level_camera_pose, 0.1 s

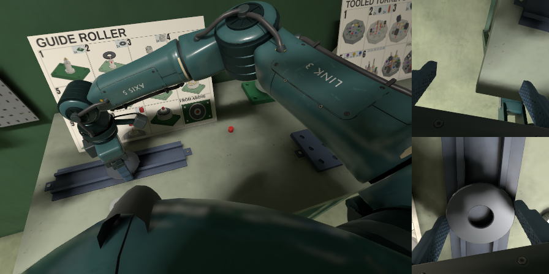R -221 440 262, 0 100 -1, 53 -1 -85, 85. L -417 320 79, 0 100 0, 96 0 29, 110. Base. Head -17 52. Camera 466, 0 78 62, 100 0 0
R445610315500600499553499415085 L396580270500600500596500529110 B500500500 E500500

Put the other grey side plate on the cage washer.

R445609315500600499553499415081
